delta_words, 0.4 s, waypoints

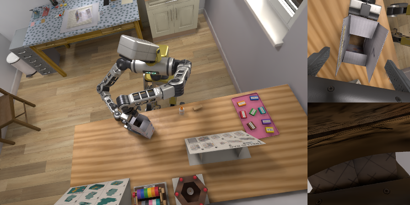R -264 1124 352, 88 9 -46, 46 0 89, 80. L -262 903 351, 0 100 0, 46 0 89, 110. Base. Camera 1178, -14 89 44, 99 16 0

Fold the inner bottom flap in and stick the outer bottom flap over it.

R right 0 tipaway 0 close 2 L left 5 down 36 near 12 tipaway 0 B500500500
